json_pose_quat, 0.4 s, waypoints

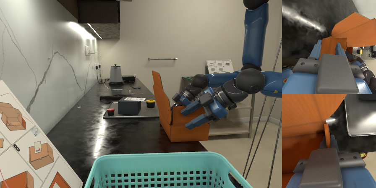R 529 -153 887, 66 -4 -75, -2 -100 4, 13. L 529 103 960, 66 -43 -61, -1 -82 57, 48. Base. Camera 763 712 1167, -12 -98 -18, -99 12 -1
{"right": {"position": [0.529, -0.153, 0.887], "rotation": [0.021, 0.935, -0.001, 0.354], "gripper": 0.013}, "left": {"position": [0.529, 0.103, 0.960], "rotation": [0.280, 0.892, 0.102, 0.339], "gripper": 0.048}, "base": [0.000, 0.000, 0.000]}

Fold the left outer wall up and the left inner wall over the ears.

{"right": {"position": [0.529, -0.154, 0.881], "rotation": [0.033, 0.933, 0.006, 0.358], "gripper": 0.004}, "left": {"position": [0.529, 0.066, 0.942], "rotation": [0.241, 0.904, 0.086, 0.342]}}
